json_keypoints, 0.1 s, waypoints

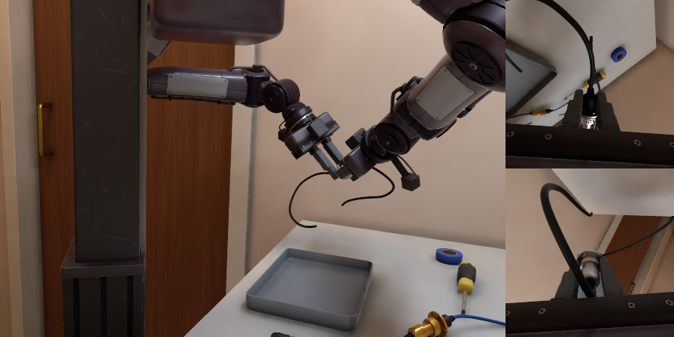R 359 146 1021, -1 88 -47, -80 -29 -53, 26. L 355 178 1010, 55 -40 -73, 83 27 48, 18. Base. Camera -62 -724 1177, 24 96 -17, 97 -23 5
{"right": {"points": [360.1, 40.5, 1078.0, 377.3, 152.9, 1033.2, 340.4, 139.3, 1008.9]}, "left": {"points": [288.5, 225.8, 1098.3, 370.4, 182.9, 1019.4, 338.9, 172.6, 1001.4]}, "base": [0.0, 0.0, 0.000]}

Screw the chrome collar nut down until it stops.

{"right": {"points": [360.5, 41.6, 1076.9, 379.6, 147.4, 1019.7, 338.4, 147.5, 1021.0]}, "left": {"points": [288.0, 226.2, 1098.9, 362.9, 181.0, 1016.2, 345.9, 175.4, 1006.4]}, "base": [-0.1, 0.0, 0.000]}
